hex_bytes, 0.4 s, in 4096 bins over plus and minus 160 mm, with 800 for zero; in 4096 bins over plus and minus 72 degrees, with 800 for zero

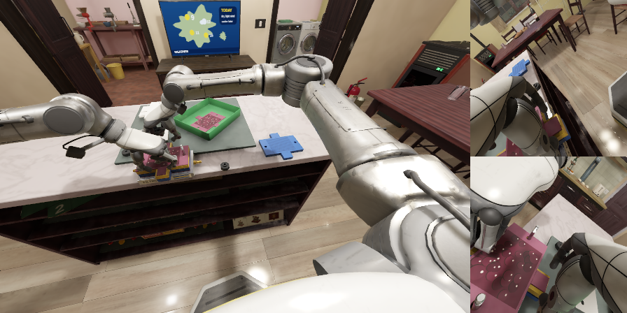R -261 385 448, 0 100 0, -98 0 -19, 28, tips 15 20 122, 17 82 123, 7 47 80, -11 43 71. L -236 385 315, 1 100 0, -98 1 -18, 28, tips 15 -20 123, 17 -81 123, 7 -47 80, -11 -43 71. Base. Head -19 46. Camera 463, 0 72 70, 100 0 0

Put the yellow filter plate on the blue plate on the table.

815804892800800800BA0800800800800800800800800800800800800803801885800800800BAA800800800800800800800800800800800800800800800800800
